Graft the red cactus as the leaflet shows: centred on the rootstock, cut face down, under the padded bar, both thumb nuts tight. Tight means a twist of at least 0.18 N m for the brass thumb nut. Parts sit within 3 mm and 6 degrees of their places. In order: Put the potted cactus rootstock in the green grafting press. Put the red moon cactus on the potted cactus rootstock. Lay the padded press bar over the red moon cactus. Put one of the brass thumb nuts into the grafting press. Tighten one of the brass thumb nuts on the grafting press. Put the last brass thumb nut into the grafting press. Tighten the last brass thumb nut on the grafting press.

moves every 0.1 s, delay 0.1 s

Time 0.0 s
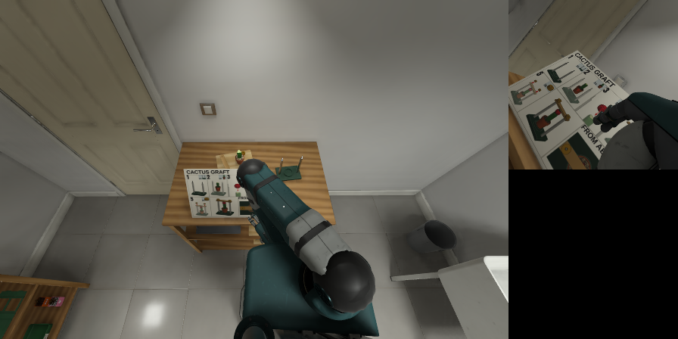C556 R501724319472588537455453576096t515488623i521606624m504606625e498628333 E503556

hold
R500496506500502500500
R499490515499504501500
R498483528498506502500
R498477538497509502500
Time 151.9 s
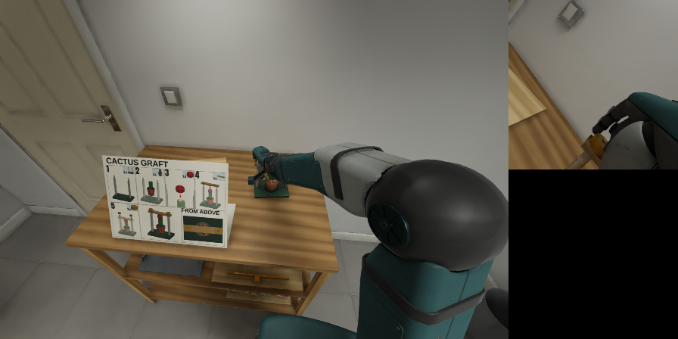C543 R502626392489593536474463589051t515501625i515591625m506544574e539538279 E514543

R518500505500504500500
R519500505500504500500
R505500508500501500500
R488500511500498500500i499496501
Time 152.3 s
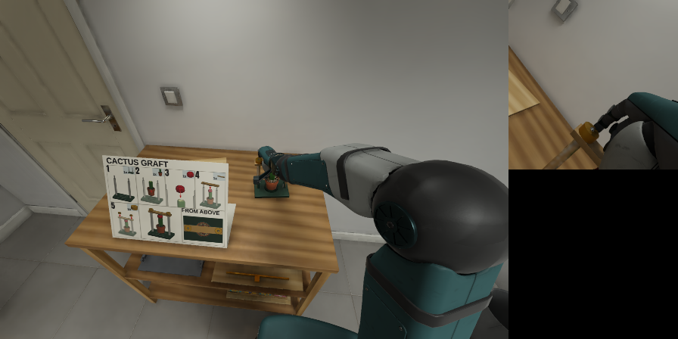C543 R507626393491593536477462590053t515501625i516595625m506544574e541538279 E514543

R481500500500497500500i500499500
R486500485500497500500
R500498487500499500500
R511500498500502500500i500501500
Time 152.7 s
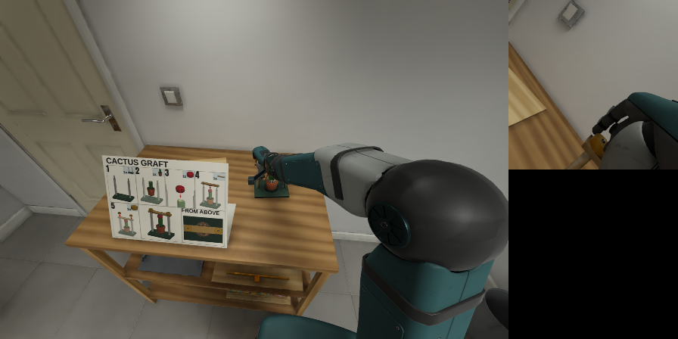C543 R502626391489593536473463589051t515501625i515591625m506544574e539538279 E514543

R518501506500504501500
R519500505500504501500
R505500508500501500500i498496501
R488500510500498500500
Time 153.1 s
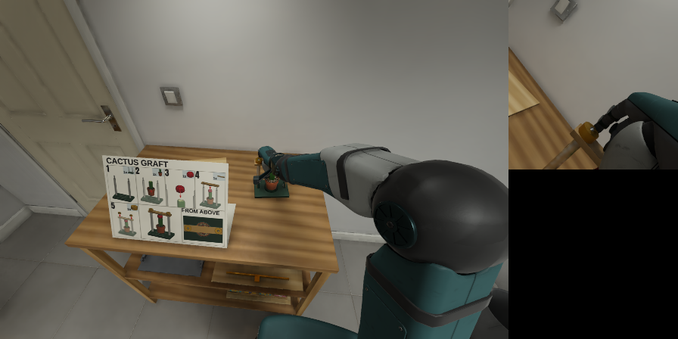C543 R508626393490593536478462590052t515501625i515593625m506544574e540538279 E514543

R481500500500497500500i500499500
R486500486500497500500
R500499487500499500500
R511500498500502500500
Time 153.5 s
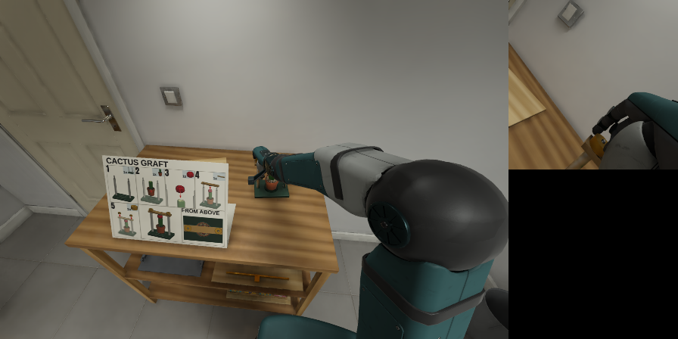C543 R502626391489593536474462589051t515501625i515591626m506544574e539538280 E514543

R518500505500504500500
R519500505500504500500
R505500508500501500500
R488500511500498500500i499497501
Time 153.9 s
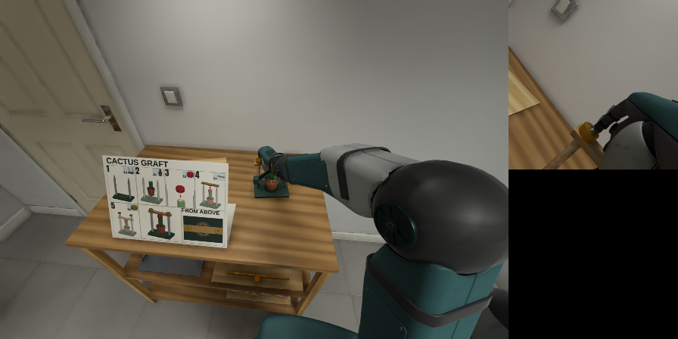C543 R508627393491593536477462590052t515501625i515593625m506544574e540538279 E514543

R481500500500497500500i500499500
R487500485500497500500
R500498487500499500500
R511500498500502500500i500501500
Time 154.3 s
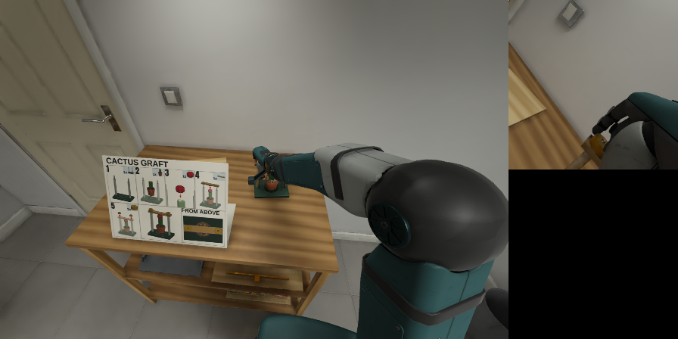C543 R502626391489593536474462589051t515501625i515592625m506544574e539538279 E514543

R518501506500504500500
R519500505500504500500
R505500508500501500500i499496501
R488500512500499500500i499497500
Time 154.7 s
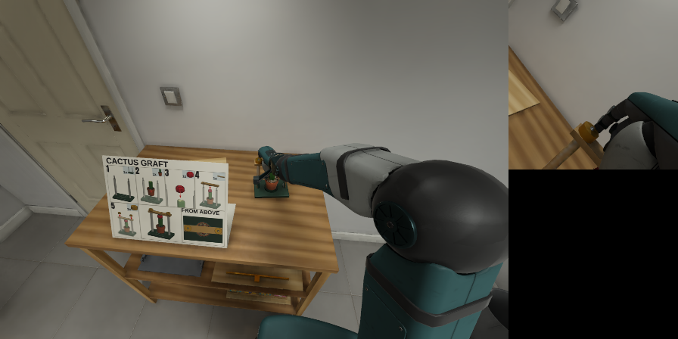C543 R508626393491593536477463590052t515501625i515593625m506544574e540538279 E514543

R486500511500498500500i500499500
hold
hold
Ri500501500
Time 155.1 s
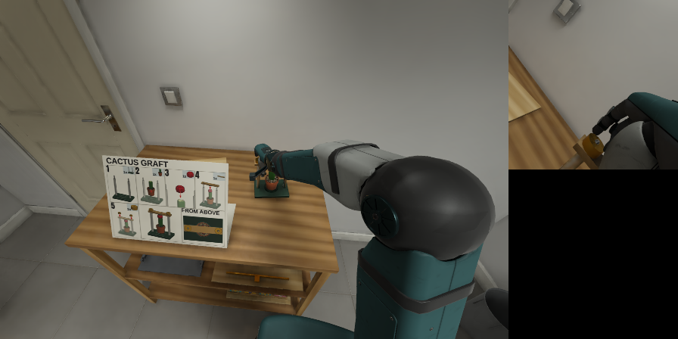C543 R504626396490593536475463589051t515501625i515591626m506544574e539539282 E514543

R500500501499500500500t500505500i500495500
R499496503493499497500t500511500i500489500
R498491507487497492500i500489500
R496489508484492486500t500510500i500489500
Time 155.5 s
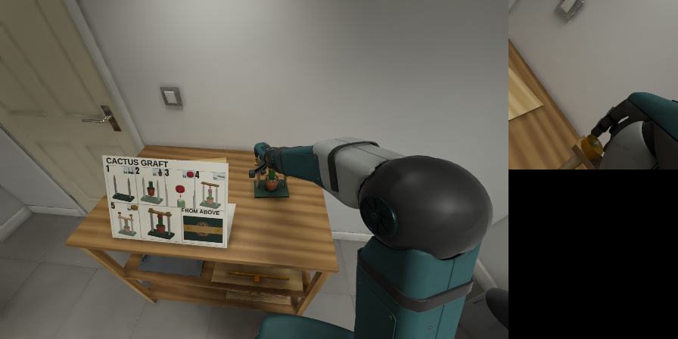C543 R504625397493595530473469591041t515508625i515584626m506544574e539540282 E514543

R496489508484487482500t500509500i500489500
R496493505490482479500t500509500i500495500
R496498501496478480500t500504500i500497500
R497501499500479483500t501507499i501489498m500500499
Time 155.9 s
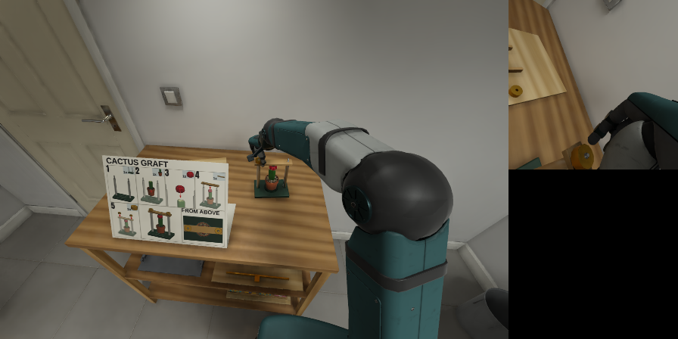C543 R503622399511598514454493589026t515518625i515574626m506544574e537542288 E514543

R499501500501484487500t501503500i500497500m501500500
R500501500500491493500t501512498i501488498m500500499
Rt500501500i499503500m500500501
Rt500499500
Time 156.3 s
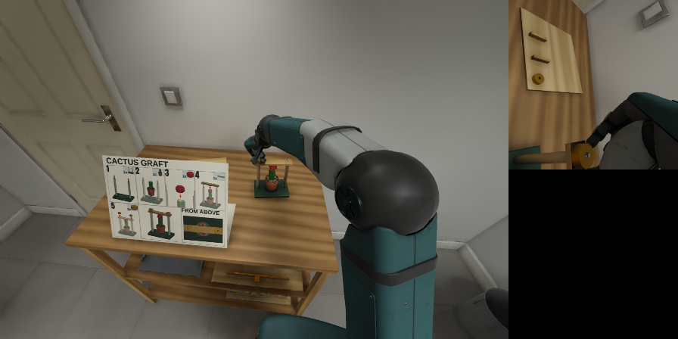C543 R503623399526595518434504575013t516527624i516566625m506544574e536543289 E514543

Rt499495501i499506501
Rt500503501i500497501
Rt500505500i500496500
Rt500507500i500494500
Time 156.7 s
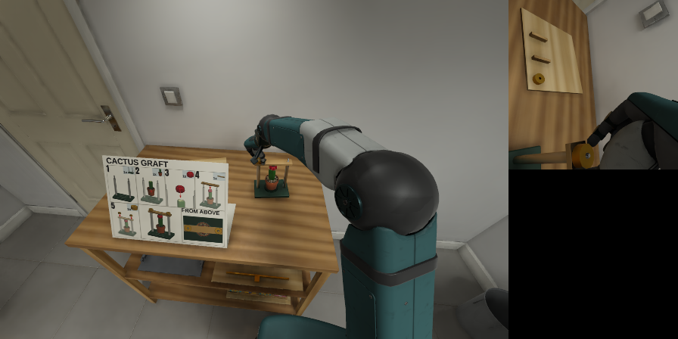C543 R503623399526595518435504575016t515525625i515569626m506544575e536543290 E514543

Rt500506500i500494500
Rt500501500i500497500
Rt500506498i501494498m500500499
Rt501513496i502488496m500500497
Rt502518494i503483494
Rt501517495m500500497
R501499501498504503500t501517495i503483495m500500497
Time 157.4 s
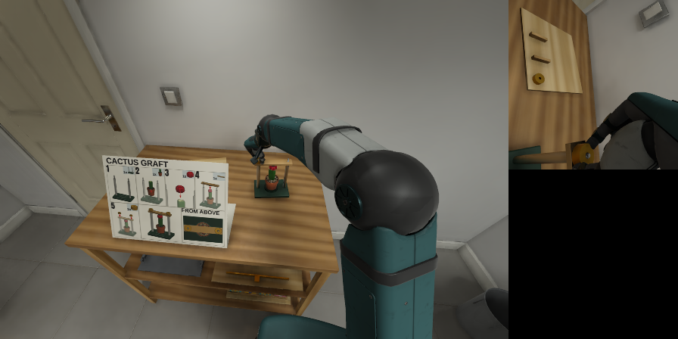C543 R503623399526595518435504576010t516529624i515565625m506544572e536543290 E514543

R501499501496509506500m500500497
R502499502494515510500m500500497
R503499502492520512500
R503499502492523514500m500500497
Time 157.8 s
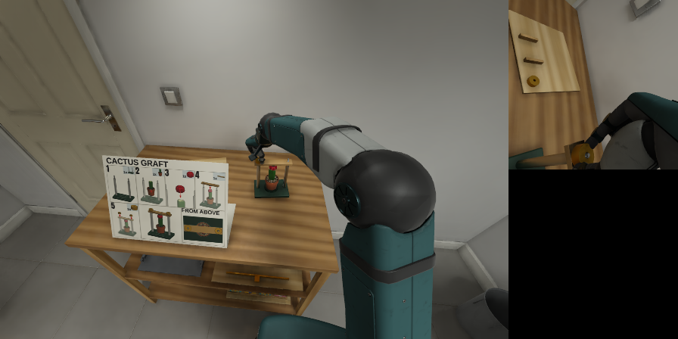C543 R503623399520597511444503583009t515530624i516564625m507544569e536544291 E514543

R503499501493524515500
R504499500495525516500t504518495m500500497
R504499500496525516500
R504499500497524516500t506517495m500500497
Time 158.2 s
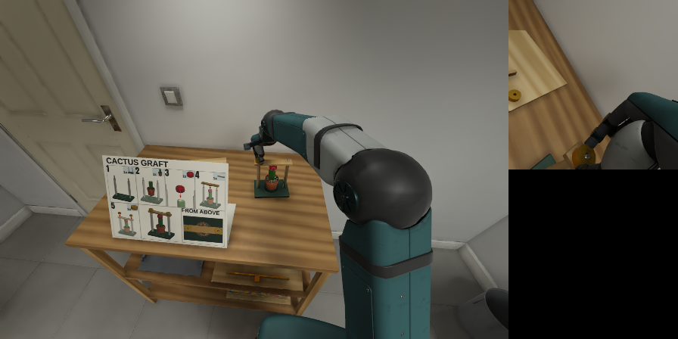C543 R503623399504600498470503595009t512530624i517564625m507544566e537545292 E514543

R504500500499522515500
R504500499500518513500t508517495m500501498
R503500499500513510500
R502500500500507505500
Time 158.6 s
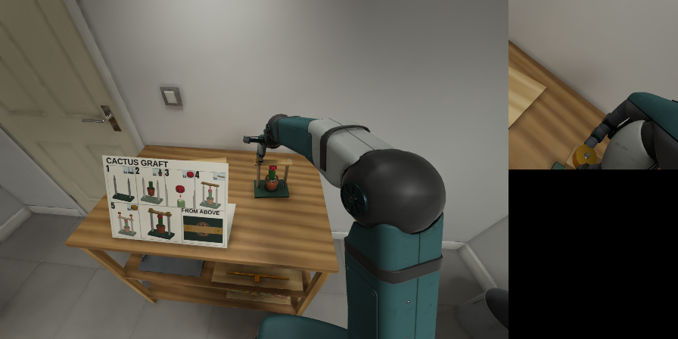C543 R503623399480598497501503600009t512530624i517564625m507544563e538543290 E514543

R502499500500503502500
Rt509517495
hold
hold
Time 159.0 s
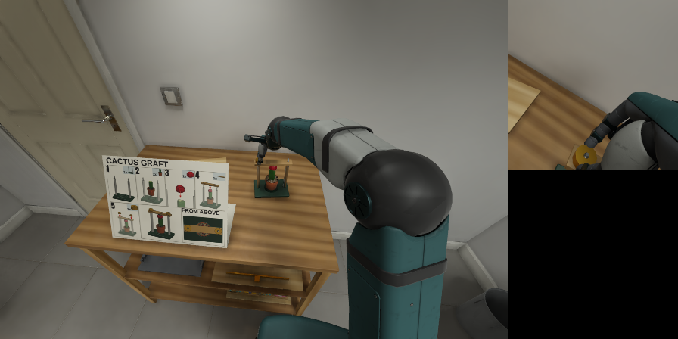C543 R503623399474596500510503599009t512530624i517564626m507545562e538543289 E514543

hold
hold
Rt510517495i501484495
hold
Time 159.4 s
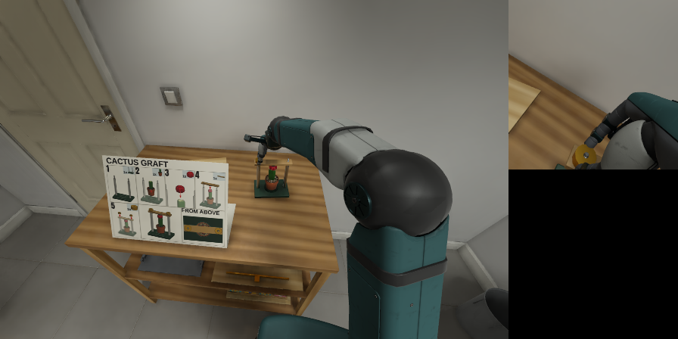C543 R504623399474596500510503599009t513530624i517564626m507545562e538543289 E514543

hold
R500498500500491493500t504509498i500492498
R498498501500482486500t499500500i501500500
R497499501501473481500t498498500i501502500
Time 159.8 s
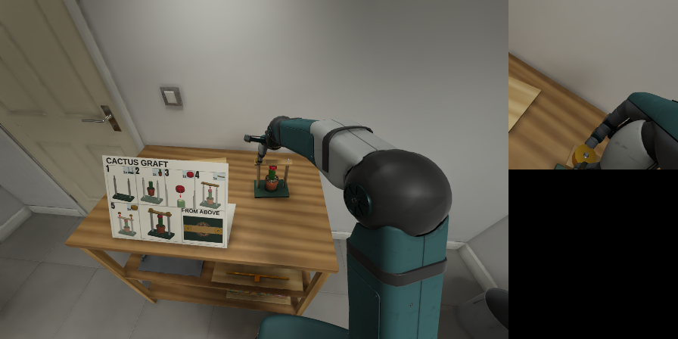C543 R504622399477597498506503600010t515530624i516565626m507545562e538543289 E514543

R496499499504467478500t498496500i501504500
R496500498507464477500t499494500i500506500m500499503
R496500497509464477500t500494499i499506499m500499507
R497501497510469481500t501497500i499502500m500498507
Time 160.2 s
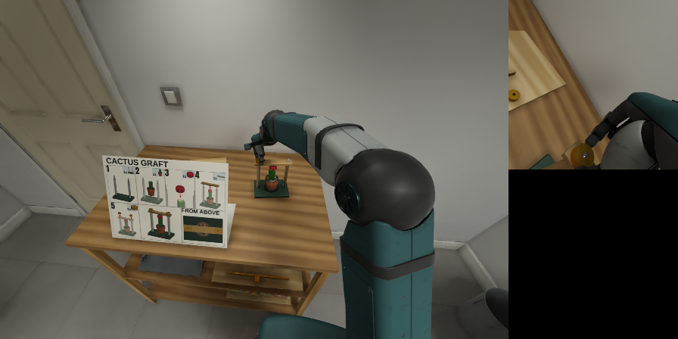C543 R503622399508600501463502593016t513525625i516569626m507545563e536544291 E514543

R498501498509476485500i499500500m500499507
R499500499506487492500m500500505
Rt501501500m500501504
hold
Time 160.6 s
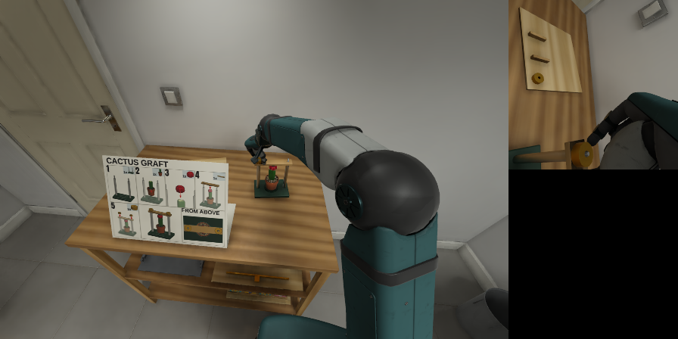C543 R503622399526595518435503576020t514522625i515571626m507543572e536543289 E514543

R500500500500500500500
hold
Rt500505500i500494500
hold
Rt500505500i500494500
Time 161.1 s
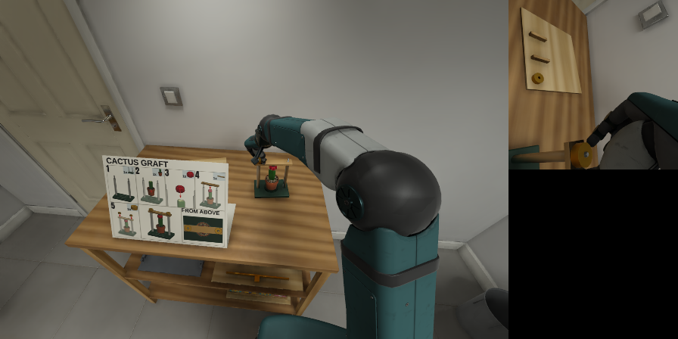C543 R503622399526595519434503575018t515524625i515570626m507544574e536543289 E514543

Rt500505500i500496500
Rt500505500i500499500
Rt500500499i500497499
Rt501506498i501490497m500500499
Rt501512496i502484495m500500497
Rt502517495i503481494
R501500500498504503500m500500497
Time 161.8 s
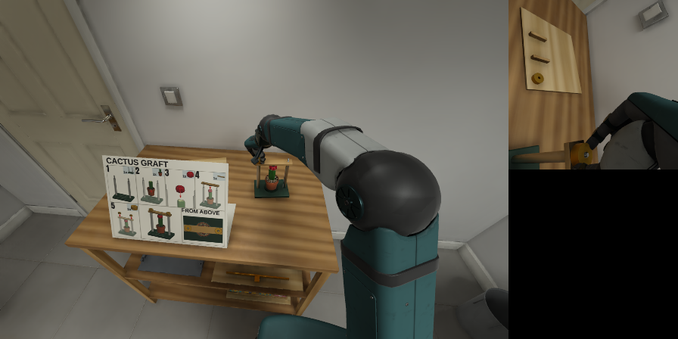C543 R503622399526595519434503575010t515529624i515565625m507544573e536543289 E514543

R501500501495510506500m500500497
R502500501492516510500m500500497
R503500501492520512500m500500497
R503500501492523514500
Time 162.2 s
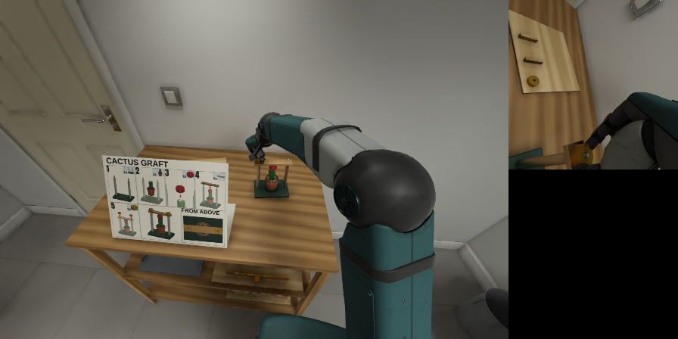C543 R503622399522597513441503581009t514530624i516564625m507544569e536544291 E514543

R504500501493524515500t505516495m500500497
R504500500495525516500
R504500500496525516500t509516496m500500497
R503500499497524516500
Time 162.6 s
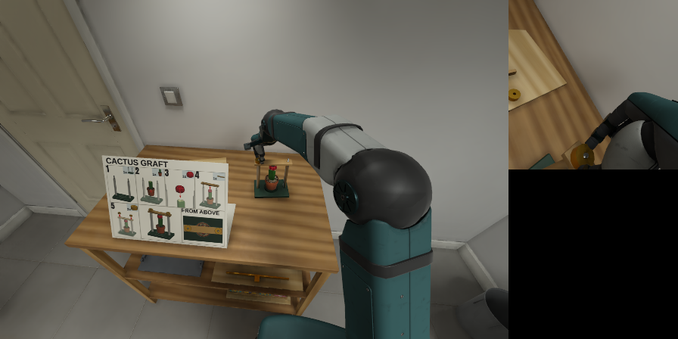C543 R503622399501600497473503596009t510530623i516564625m507544566e536545292 E514543

R503500499498523515500
R502500498500519513500t512515496m500501498
R501500498500514510500
R500500499500508506500
